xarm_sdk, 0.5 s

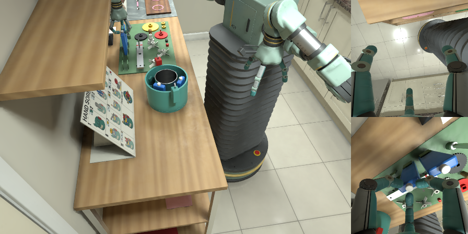R 530 -511 1019, 0 0 -100, -99 -10 0, 30, tips 0 -23 133, 20 11 133, -20 11 132. L 276 345 1189, 0 0 -100, 1 -100 0, 142, tips 0 82 147, 71 -41 147, -71 -41 147. Base. Camera 858 827 1780, -29 -60 -75, -89 46 -3
right.set_servo_cartesian([530.0, -511.5, 1018.6, 180.0, 0.0, -84.2])
right.set_gripper_position(177)
right.move_thumb(0.0, -22.8, 132.5)
right.move_index(19.6, 11.2, 132.6)
right.move_middle(-19.9, 11.4, 132.2)
left.set_servo_cartesian([276.1, 345.3, 1188.6, 179.9, 0.2, 0.4])
left.set_gripper_position(850)
left.move_thumb(0.0, 82.1, 146.8)
left.move_index(71.1, -41.2, 146.5)
left.move_middle(-71.3, -41.1, 146.7)
base.move(0.0, 0.0, 0.0)

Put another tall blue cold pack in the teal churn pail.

right.set_servo_cartesian([530.0, -511.4, 1015.0, 180.0, 0.0, -84.2])
right.move_thumb(0.0, -22.2, 131.8)
right.move_index(19.3, 10.8, 132.2)
right.move_middle(-19.7, 11.1, 131.9)
left.set_servo_cartesian([275.9, 345.5, 1188.6, 180.0, 0.1, 0.4])
left.move_thumb(0.0, 82.2, 147.0)
left.move_index(71.1, -41.1, 146.6)
left.move_middle(-71.2, -41.0, 146.8)
base.move(0.0, -0.2, 0.0)
